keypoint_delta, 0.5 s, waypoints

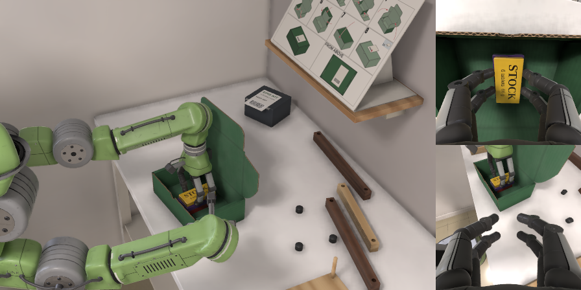R -17 985 988, -4 67 74, 100 -2 7, 30, tips 18 -24 147, 18 23 146, -18 23 147, -18 -23 146. L -60 1076 1238, 0 100 0, -55 0 84, 45, tips 18 30 146, 18 -31 146, -18 -31 146, -18 31 146. Base. Camera 1125, 0 59 81, 100 0 0

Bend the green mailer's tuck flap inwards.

R501500500504501501495501500t500499500i500500500m500500500r500500500 L500501500490501514509501486t500510500i500490500m500490500r500510500 B500500500
